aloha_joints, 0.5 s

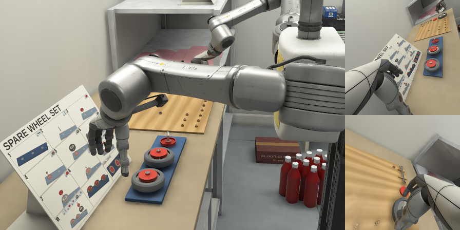R joints 88 115 -105 125 -122 51 -107, 442 -502 95, 1 0 -100, 88 -48 1, 25, tips 15 22 122, 17 80 124, 7 47 80, -11 44 71. L joints 63 111 -58 121 123 -51 -23, 501 442 231, 0 0 -100, -71 70 0, 104, tips 9 10 133, 25 -112 135, 6 -113 135, -11 -113 131. Torso joints 657. Base. Camera 186 1227 708, 20 -89 -41, -98 -20 -4
[1.103, 1.941, -1.008, 2.104, 2.152, -0.884, -0.399, 1.00, 0.009, 0.010, 0.133, 0.025, -0.112, 0.135, 0.006, -0.113, 0.135, -0.011, -0.113, 0.131, 1.544, 1.999, -1.825, 2.182, -2.123, 0.888, -1.870, 0.24, 0.015, 0.022, 0.122, 0.017, 0.080, 0.124, 0.007, 0.047, 0.080, -0.011, 0.044, 0.071, 0.657, 0.000, 0.000, 0.000]

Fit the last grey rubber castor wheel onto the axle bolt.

[1.103, 1.940, -1.008, 2.103, 2.150, -0.885, -0.399, 1.00, 0.009, 0.010, 0.133, 0.025, -0.112, 0.135, 0.006, -0.113, 0.135, -0.011, -0.113, 0.131, 1.560, 2.043, -1.935, 2.067, -2.124, 0.762, -1.961, 0.25, 0.015, 0.022, 0.122, 0.017, 0.080, 0.124, 0.007, 0.047, 0.080, -0.011, 0.043, 0.071, 0.657, 0.000, 0.000, 0.000]
